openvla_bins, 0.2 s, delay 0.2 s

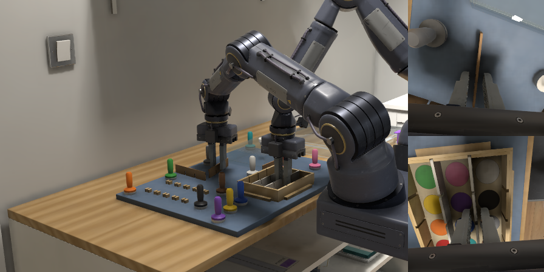R 212 119 1620, 4 97 25, 75 14 -65, 14. L 41 84 1782, 4 97 25, 89 9 -46, 20. Base. Camera 575, -4 -97 -25

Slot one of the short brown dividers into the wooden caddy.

128 128 128 128 128 128 32 128 128 128 128 128 128 0 128 128 128
